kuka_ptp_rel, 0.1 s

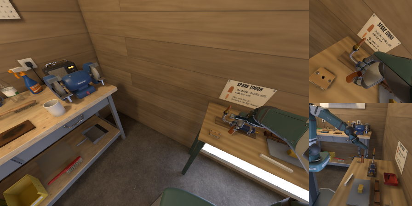R joints 12 -1 121 23 0, 524 -84 94, 0 0 -100, 98 -21 0, 16, tips 16 31 124, 24 63 125, 6 61 126. Torso joints 473. Base. Camera 17 206 583, 69 29 -66, 39 -92 0

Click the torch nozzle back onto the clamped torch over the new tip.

GRIP(1.4)
